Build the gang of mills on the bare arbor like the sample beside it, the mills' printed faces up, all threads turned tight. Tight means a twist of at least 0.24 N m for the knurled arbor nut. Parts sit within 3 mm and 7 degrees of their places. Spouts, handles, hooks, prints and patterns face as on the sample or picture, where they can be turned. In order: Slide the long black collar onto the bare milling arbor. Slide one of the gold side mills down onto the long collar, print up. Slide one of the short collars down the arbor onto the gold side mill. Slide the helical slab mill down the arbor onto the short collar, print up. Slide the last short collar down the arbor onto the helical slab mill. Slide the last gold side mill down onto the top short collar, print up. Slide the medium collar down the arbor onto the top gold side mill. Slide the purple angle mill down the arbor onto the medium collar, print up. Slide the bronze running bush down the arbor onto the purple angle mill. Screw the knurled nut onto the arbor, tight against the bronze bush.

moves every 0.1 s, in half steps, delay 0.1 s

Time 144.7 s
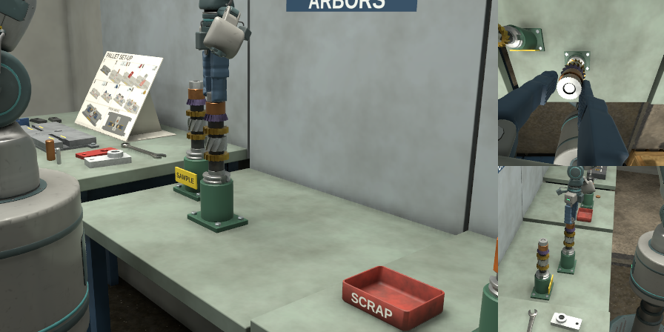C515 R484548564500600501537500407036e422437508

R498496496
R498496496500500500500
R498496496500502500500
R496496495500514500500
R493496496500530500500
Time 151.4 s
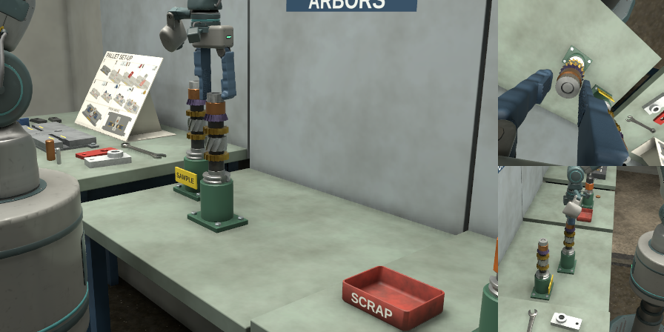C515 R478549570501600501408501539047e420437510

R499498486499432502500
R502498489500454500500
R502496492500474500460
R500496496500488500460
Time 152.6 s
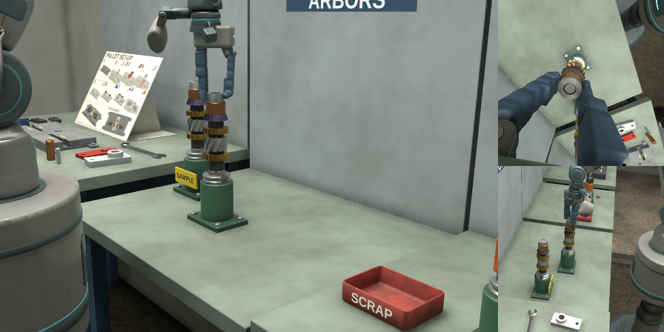C515 R478548569501600501403500526035e420437510

R509500512500610500500
R513500510500614500500
R515500507500614500500
R517500503500614500500
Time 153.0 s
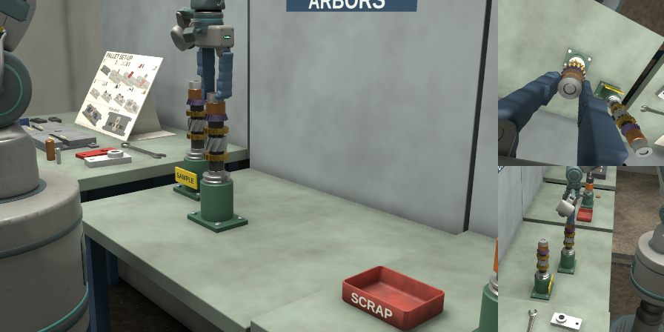C515 R480548572500600500447500585035e422438512

R518500502501614498500
R518500497501614498500
R519500493501614498500
R518500490500614500500
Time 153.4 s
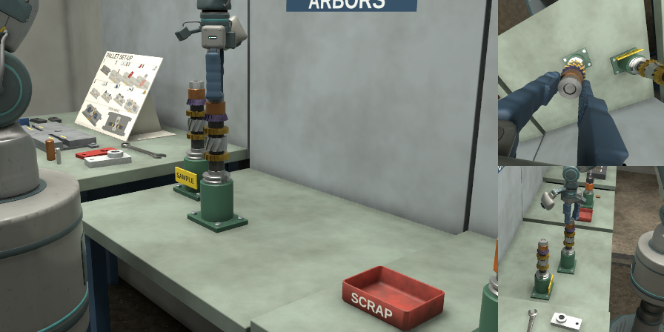C515 R483548572500600500522500597035e424439513

R516500486500614500500
R513500482500614500500
R510500480500610500500
R507500481498602499500
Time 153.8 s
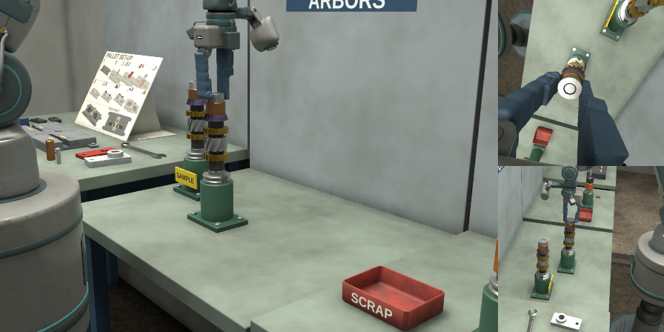C515 R486549570500600501589500546035e425439512

R503500480498588499500
R501498484498572499500
R499498486500550500500
R499498490499526502500
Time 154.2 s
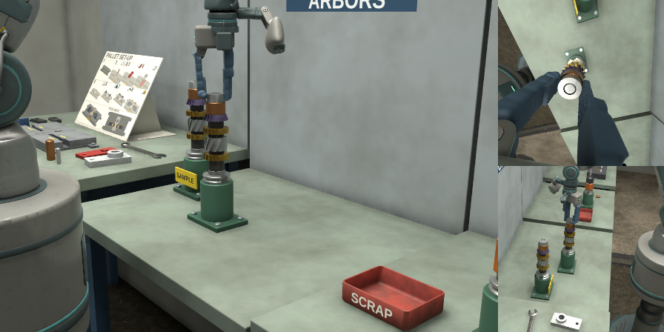C515 R487549569501600501600499503036e425439511

hold
hold
R497498493500504500513
hold
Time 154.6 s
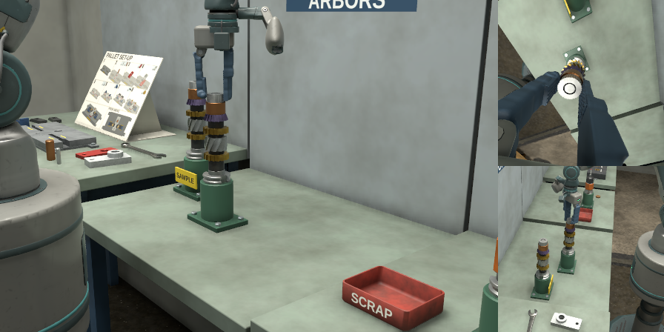C515 R487549568501600501600499497036e425439511

hold
hold
R498498496
R499496497
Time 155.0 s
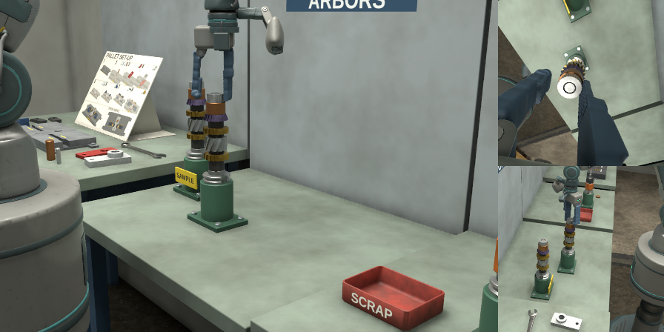C515 R487549568501600501600499495049e425439511

R502488497
R504468498
R501448498
R501434498
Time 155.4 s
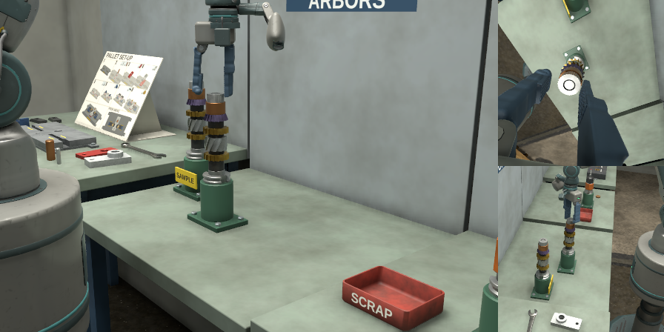C515 R488543568501600501600499495049e423438509

R498432499
R499444497
R498460499
R499478497
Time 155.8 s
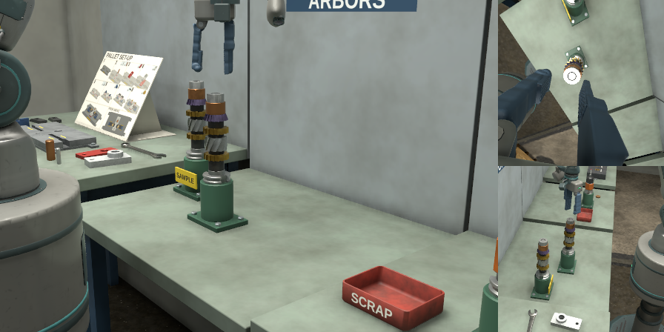C515 R488533568501600501600499495049e421436507

hold
hold
hold
hold
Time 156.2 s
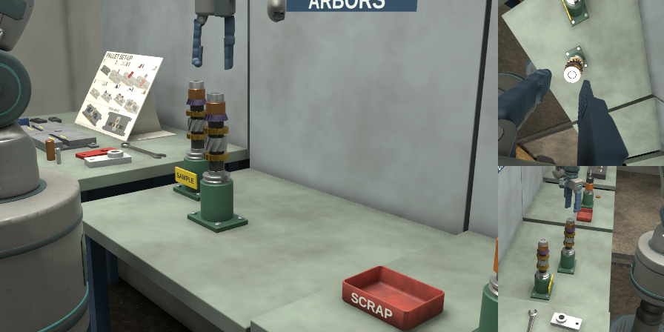C515 R488532568501600501600499495049e421436507

hold
hold
hold
hold
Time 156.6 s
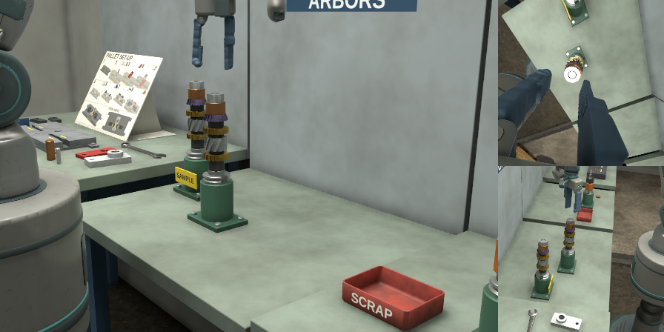C515 R488532568501600501600499495049e421436507

hold
hold
hold
hold
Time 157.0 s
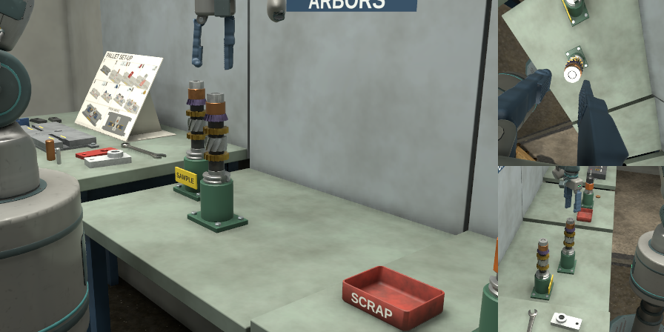C515 R488532568501600501600499495049e421436507

done
